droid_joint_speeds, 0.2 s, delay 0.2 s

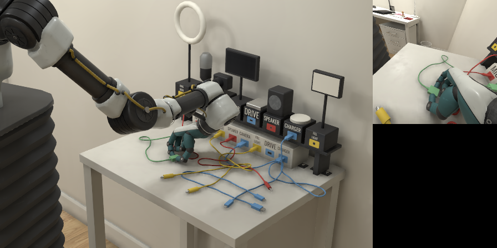R joints 27 28 59 67 -98 -64, 420 -333 -1, -36 20 -91, 49 87 0, 8, tips 21 30 108, 18 60 110, 6 45 62, -10 43 56, -22 42 51. Torso joints 422. Base. Camera -972 -1022 809, 83 39 -41, 43 -90 1

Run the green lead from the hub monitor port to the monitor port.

[0.01, -0.01, -0.02, -0.01, 0.00, -0.01, 1.00, 0.002, 0.019, -0.011, 0.007, -0.020, -0.015, 0.000, 0.000, 0.000, 0.000, 0.000, 0.000, 0.000, 0.000, 0.000, 0.000, 0.000, 0.000, 0.00]
